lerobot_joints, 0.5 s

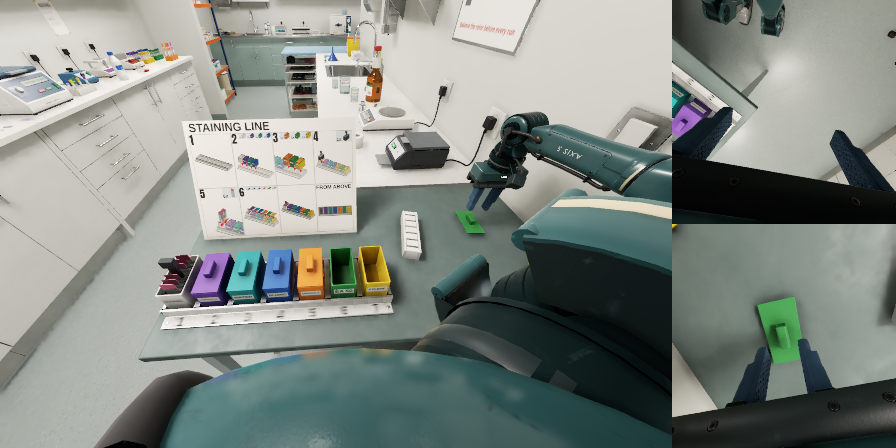R joints 103 106 -105 89 -94 88 -163, 266 -638 72, 0 0 -100, 56 83 0, 32. L joints -16 122 45 128 129 -89 55, 299 249 277, 0 0 -100, 0 100 0, 110. Torso joints 446. Base. Head -34 45. Camera 97 -46 467, 59 -40 -70, -57 -82 0
{"right_j1.pos": 103.3, "right_j2.pos": 106.4, "right_j3.pos": -104.6, "right_j4.pos": 89.0, "right_j5.pos": -93.7, "right_j6.pos": 87.9, "right_j7.pos": -162.9, "right_grip.pos": 29, "left_j1.pos": -16.4, "left_j2.pos": 121.7, "left_j3.pos": 45.1, "left_j4.pos": 127.8, "left_j5.pos": 129.1, "left_j6.pos": -89.4, "left_j7.pos": 54.7, "left_grip.pos": 100, "t1.pos": 446.4, "forward.pos": 0.0, "left.pos": 0.0, "turn_left.pos": 0.0, "pan.pos": -34.4, "tilt.pos": 44.6}

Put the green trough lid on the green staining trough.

{"right_j1.pos": 103.0, "right_j2.pos": 106.1, "right_j3.pos": -105.1, "right_j4.pos": 88.3, "right_j5.pos": -93.4, "right_j6.pos": 87.0, "right_j7.pos": -162.8, "right_grip.pos": 29, "left_j1.pos": -16.4, "left_j2.pos": 121.7, "left_j3.pos": 45.1, "left_j4.pos": 127.8, "left_j5.pos": 129.1, "left_j6.pos": -89.4, "left_j7.pos": 54.7, "left_grip.pos": 100, "t1.pos": 446.4, "forward.pos": 0.0, "left.pos": 0.0, "turn_left.pos": 0.0, "pan.pos": -34.4, "tilt.pos": 44.6}
